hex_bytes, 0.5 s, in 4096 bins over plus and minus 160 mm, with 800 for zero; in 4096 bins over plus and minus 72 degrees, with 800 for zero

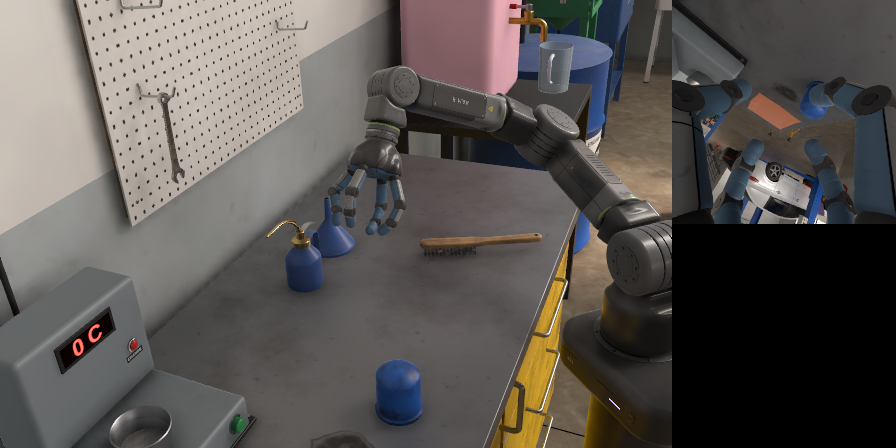R 4 597 1083, -28 80 -53, 87 -2 -49, 73, tips 0 -49 146, 41 0 146, 0 40 146, -41 0 146. Camera 1694, -3 48 88, 100 7 0

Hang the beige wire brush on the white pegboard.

DAFADF6D36369205F485E80081680184380080B80084280B7CA7FE80A
